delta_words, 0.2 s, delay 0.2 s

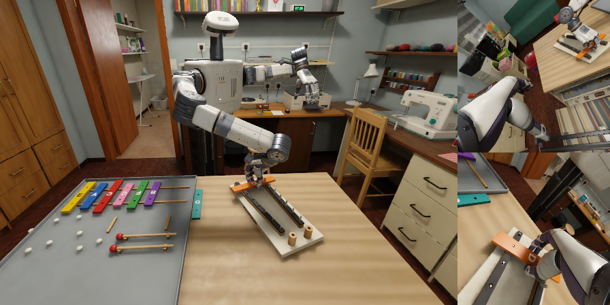R 99 481 681, -1 100 -1, -44 1 90, 30, tips 16 24 125, 24 69 126, 7 69 125, -11 43 56, -22 42 51. L 360 224 1016, 0 100 0, -26 0 96, 96, tips 15 12 123, 21 -106 124, 4 -106 125, -13 -107 122, -28 -104 102. Base. Camera 533, 0 45 89, 100 1 0

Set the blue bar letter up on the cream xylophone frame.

R open 6t500498500i500504500m500503500r501498505l500498505 L right 0 B500500500
